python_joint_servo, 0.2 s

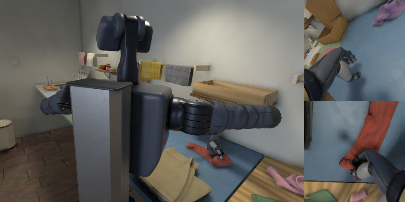R joints 84 58 -108 99 78 -89 10, 399 -387 31, -65 -54 -53, 51 21 -83, 10, tips 15 32 125, 21 57 126, 4 57 125, -13 52 122, -28 54 109. L joints 49 61 -59 124 36 -78 65, 509 253 97, 4 1 -100, -99 -11 -4, 38, tips 15 -20 124, 21 -73 125, 4 -73 125, -13 -74 121, -28 -76 109. Torso joints 669. Base. Camera -454 -217 556, 93 24 -27, 27 -96 5
right.servo_j([1.469, 1.019, -1.885, 1.735, 1.364, -1.560, 0.181])
right.gripper.move(0.010)
right.move_thumb(0.015, 0.032, 0.125)
right.move_index(0.021, 0.057, 0.126)
right.move_middle(0.004, 0.057, 0.125)
right.move_ring(-0.013, 0.052, 0.122)
right.move_little(-0.028, 0.054, 0.109)
left.servo_j([0.864, 1.060, -1.027, 2.165, 0.627, -1.366, 1.138])
left.gripper.move(0.038)
left.move_thumb(0.015, -0.020, 0.124)
left.move_index(0.021, -0.073, 0.125)
left.move_middle(0.004, -0.073, 0.125)
left.move_ring(-0.013, -0.074, 0.121)
left.move_little(-0.028, -0.076, 0.109)
torso.move(0.669)
base.move(0.000, 0.000, 0.000)

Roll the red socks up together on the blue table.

right.servo_j([1.467, 1.013, -1.886, 1.729, 1.364, -1.563, 0.179])
right.gripper.move(0.007)
right.move_thumb(0.015, 0.034, 0.124)
right.move_index(0.021, 0.055, 0.125)
right.move_ring(-0.013, 0.051, 0.122)
right.move_little(-0.028, 0.053, 0.109)
left.gripper.move(0.039)
left.move_index(0.021, -0.074, 0.125)
